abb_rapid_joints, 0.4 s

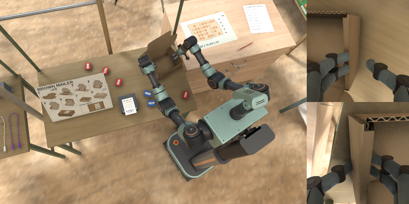R joints 43 -9 67 5 -98 -88, 659 -113 28, 19 22 -96, -11 97 21, 24, tips 0 -16 143, 12 26 147, -12 25 147. L joints 48 -5 68 12 -110 -78, 642 133 82, 8 -27 -96, -5 96 -27, 26, tips 0 22 145, 12 -21 146, -12 -21 146. Torso joints 695. Base. Camera 40 595 1601, 24 -22 -95, -54 -84 6
T_ROB_R: MoveAbsJ [42.9,-8.9,66.8,5.4,-97.6,-88.5], vmax, fine, tool0;
T_ROB_R: g_MoveTo 24.2;
T_ROB_R: Set_thumb [0.0,-15.9,143.2];
T_ROB_R: Set_index [11.5,26.1,146.6];
T_ROB_R: Set_middle [-11.5,24.5,146.9];
T_ROB_L: MoveAbsJ [48.2,-5.2,68.2,12.5,-110.4,-77.7], vmax, fine, tool0;
T_ROB_L: g_MoveTo 26.1;
T_ROB_L: Set_thumb [0.0,22.2,145.3];
T_ROB_L: Set_index [11.5,-21.1,146.4];
T_ROB_L: Set_middle [-11.5,-20.7,146.1];
Set_torso [694.5];
Set_base [0.0,0.0,0.0];

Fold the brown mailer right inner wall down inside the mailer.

T_ROB_R: MoveAbsJ [43.2,-9.0,65.8,5.3,-97.2,-88.4], vmax, fine, tool0;
T_ROB_R: g_MoveTo 0.0;
T_ROB_R: Set_thumb [0.0,8.1,131.2];
T_ROB_R: Set_index [11.5,4.6,139.4];
T_ROB_R: Set_middle [-11.5,2.8,140.1];
T_ROB_L: MoveAbsJ [47.5,-5.6,67.1,10.8,-109.0,-78.3], vmax, fine, tool0;
T_ROB_L: g_MoveTo 25.9;
T_ROB_L: Set_thumb [0.0,22.5,145.2];
T_ROB_L: Set_index [11.5,-19.4,148.2];
T_ROB_L: Set_middle [-11.5,-21.0,146.0];
Set_torso [693.6];
